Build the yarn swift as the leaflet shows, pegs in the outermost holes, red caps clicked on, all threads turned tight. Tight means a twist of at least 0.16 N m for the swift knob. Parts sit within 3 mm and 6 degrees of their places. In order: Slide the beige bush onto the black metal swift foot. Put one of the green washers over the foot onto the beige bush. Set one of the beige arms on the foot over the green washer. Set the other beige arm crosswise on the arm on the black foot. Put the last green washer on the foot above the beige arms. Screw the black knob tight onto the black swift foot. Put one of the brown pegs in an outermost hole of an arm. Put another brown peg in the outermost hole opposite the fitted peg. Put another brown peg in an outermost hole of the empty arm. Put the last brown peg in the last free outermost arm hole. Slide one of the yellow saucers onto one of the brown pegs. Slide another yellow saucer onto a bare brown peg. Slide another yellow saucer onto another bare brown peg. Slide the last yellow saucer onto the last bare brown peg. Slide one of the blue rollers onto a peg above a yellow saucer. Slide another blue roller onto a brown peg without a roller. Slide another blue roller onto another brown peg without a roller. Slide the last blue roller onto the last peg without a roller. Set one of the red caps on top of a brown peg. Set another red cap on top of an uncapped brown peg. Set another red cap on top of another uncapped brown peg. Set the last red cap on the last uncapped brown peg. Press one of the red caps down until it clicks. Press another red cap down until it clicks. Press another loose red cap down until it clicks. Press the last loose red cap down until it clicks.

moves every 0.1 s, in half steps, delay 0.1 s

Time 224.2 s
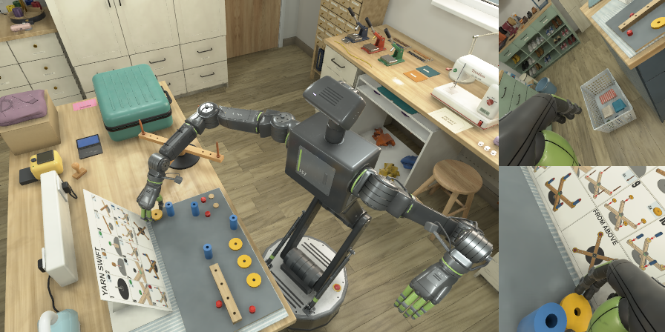C546 R404770452500600500452500412045t515515624i524575626m506576625r490540561l479540556e458711534 L617732351501600500586499552096t515512623i521394624m504394625r487393622l472396602e676733401

R484422554500520500500t500506500i500495499m500498500r500501498l500501498e513470541
R482420567500524500500i500494499m500497499e520474544
R478420572500528500500t501507499
R478420572500528500500r500501499
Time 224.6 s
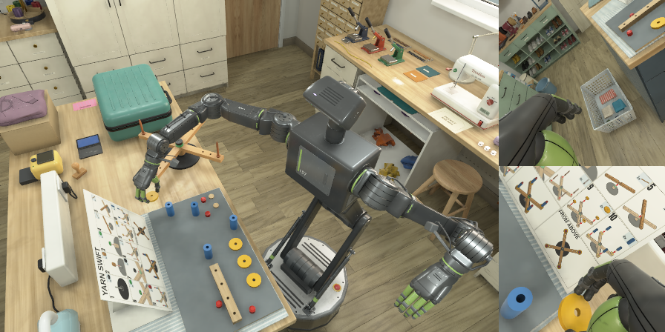C546 R400753465500600500437500422044t514515624i524574625m506575625r490541560l479541554e462705544 L617732351501600500586499552096t515512623i521394624m504394625r487393622l472396602e676733401

R478422572500526500500
R478424572502526499500
R476428573502528499500
R475436578500530500500
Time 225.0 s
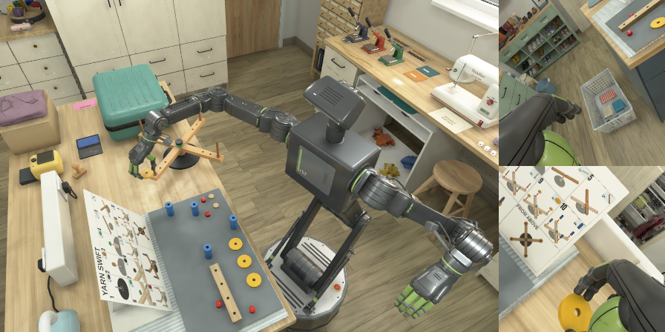C546 R395737481500600500422500437044t515515624i525574625m506575625r490542559l479541554e466703550 L617732351501600500586499552096t515512623i521394624m504394625r487393622l472396602e676733401

R474460588501534502500
R473480594503536501500
R469492596502536499500
R469496596500536500500
